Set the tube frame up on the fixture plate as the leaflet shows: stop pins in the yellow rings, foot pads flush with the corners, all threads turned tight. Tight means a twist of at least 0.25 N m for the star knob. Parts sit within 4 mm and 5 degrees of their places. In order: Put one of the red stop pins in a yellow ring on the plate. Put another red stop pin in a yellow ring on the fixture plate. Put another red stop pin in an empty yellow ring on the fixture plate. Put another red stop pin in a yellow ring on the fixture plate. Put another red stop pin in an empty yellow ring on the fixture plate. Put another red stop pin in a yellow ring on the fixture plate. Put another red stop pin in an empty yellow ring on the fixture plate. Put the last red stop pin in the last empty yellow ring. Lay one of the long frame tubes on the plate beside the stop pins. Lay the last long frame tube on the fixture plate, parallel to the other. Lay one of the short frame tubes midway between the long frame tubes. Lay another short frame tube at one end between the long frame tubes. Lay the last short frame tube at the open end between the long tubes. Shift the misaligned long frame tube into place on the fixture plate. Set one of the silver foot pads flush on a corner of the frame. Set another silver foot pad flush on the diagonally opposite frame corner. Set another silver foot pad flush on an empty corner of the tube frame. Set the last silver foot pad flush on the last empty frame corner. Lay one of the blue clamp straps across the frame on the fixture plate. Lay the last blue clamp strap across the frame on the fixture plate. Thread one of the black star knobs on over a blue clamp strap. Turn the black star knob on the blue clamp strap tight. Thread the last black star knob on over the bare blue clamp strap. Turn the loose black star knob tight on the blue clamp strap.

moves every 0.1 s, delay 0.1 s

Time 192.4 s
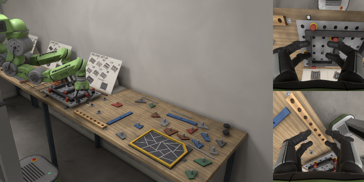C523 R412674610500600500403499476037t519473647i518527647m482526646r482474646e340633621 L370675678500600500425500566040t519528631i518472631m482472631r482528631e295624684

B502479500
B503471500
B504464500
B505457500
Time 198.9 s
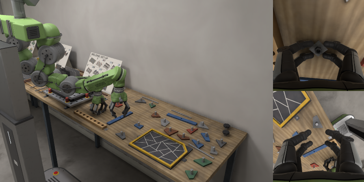C523 R475674568499600500403499476037t519473647i518527647m482526646r482474646e402633580 L432713639500600500559500580022t519519631i518482631m482482631r482518631e355644644

Lt500497500i500505500m500505500r500495500
Lt500496500i500501500m500505500r500495500
Lt500501500m500501500r500499500
Lt500498498i500506497m500505497r500495497
Lt500495496i500511494m500510494r500490494
Lt500492496i500514493m500513493r500487493
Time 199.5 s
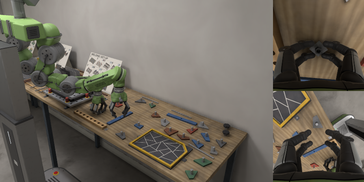C523 R475674568499600500403499476037t519473647i518527647m482526646r482474646e402633580 L432713639500600500559500580019t519518630i518483630m482484630r482516630e355644644

L498501500
L498498500
L498493500
L499485500i500513493
L499469500500502499500
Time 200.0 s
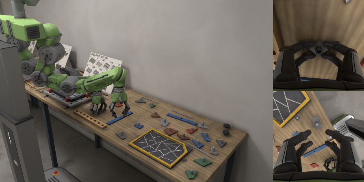C523 R475674568499600500403499476037t519473647i518527647m482526646r482474646e402633580 L431712639500600500559500580019t519518631i518483631m482485630r482516631e354643644

L497455503500505500500
L493452515500511500500
L488458528500516500500
L484470540500518501500
